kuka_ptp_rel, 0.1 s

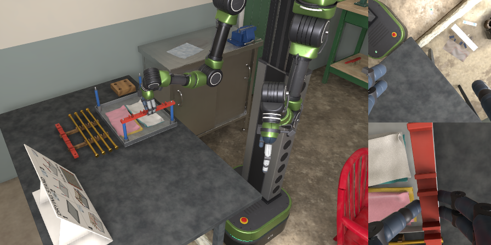R joints 2 8 103 -42 -106 -105, 502 -303 957, -1 0 -100, 2 100 0, 16, tips 0 -17 145, 12 16 146, -12 16 146. L joints 21 2 140 -16 -104 -165, 403 374 1107, 0 0 -100, 71 71 0, 113, tips 0 66 146, 12 -64 146, -12 -64 147. Torso joints 717. Base. Camera 1140 914 1918, -46 -65 -61, -82 58 0

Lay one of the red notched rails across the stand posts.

R: PTP_REL {A1 0.03, A2 0.16, A3 0.27, A4 -0.08, A5 -0.30, A6 -0.32}
R: GRIP(1.4)
R: SET_thumb({thumb_x 0.0, thumb_y -4.7, thumb_z 2.8})
R: SET_index({index_x 0.0, index_y 4.1, index_z 2.0})
R: SET_middle({middle_x 0.0, middle_y 3.1, middle_z 2.0})
